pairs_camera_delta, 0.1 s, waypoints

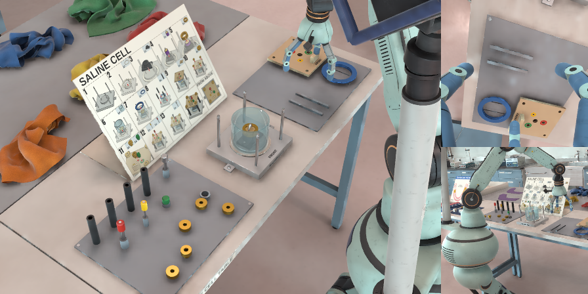R 253 -231 1608, 0 72 70, -65 -53 55, 124, tips 0 -70 147, 61 35 146, -61 35 147. Base. Camera 1100, -1 -71 -70

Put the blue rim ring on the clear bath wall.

position x=+81 y=-34 z=+91 rotation rx=+0.5 ry=-4.9 rz=-5.3 grip=+1 thumb thumb_x=+0 thumb_y=+0 thumb_z=+0 index index_x=+1 index_y=+1 index_z=+1 middle middle_x=+0 middle_y=+0 middle_z=+0 | base forward=+0 left=+0 turn_left=+0.0
